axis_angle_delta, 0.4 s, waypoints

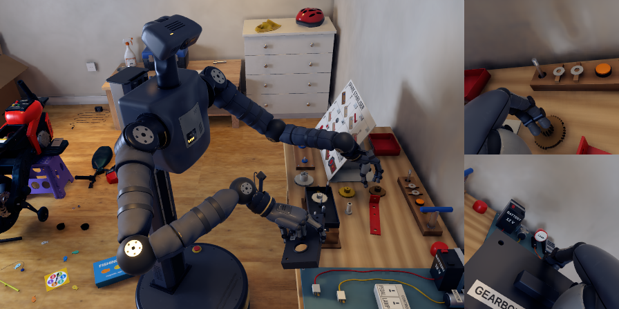R 561 -191 190, 34 3 -94, 93 14 34, 88, tips 15 -2 124, 24 101 125, 6 100 126, -10 43 56, -22 41 51. L 688 282 78, 20 -11 -97, -55 -84 -2, 38, tips 15 -21 124, 24 -74 125, 6 -73 126, -10 -41 63, -22 -40 58. Base. Camera 744 -943 990, -38 74 -56, 90 42 -6

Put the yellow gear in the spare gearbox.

right position: 0.0 0.0 0.0; gripper: 7.3; thumb: 0.3 5.2 -0.7; index: -0.2 -2.6 0.3; middle: -0.1 -2.7 -0.2; ring: 0.0 0.0 0.0; little: 0.0 0.0 0.0
left position: -3.5 -1.1 0.7; rotation: 0.21 0.15 -0.96 25.3; thumb: 0.0 0.0 0.0; index: 0.0 0.0 0.0; middle: 0.0 0.0 0.0; ring: 0.0 0.0 0.3; little: 0.1 0.0 0.1
base: 0.0 0.0 0.0
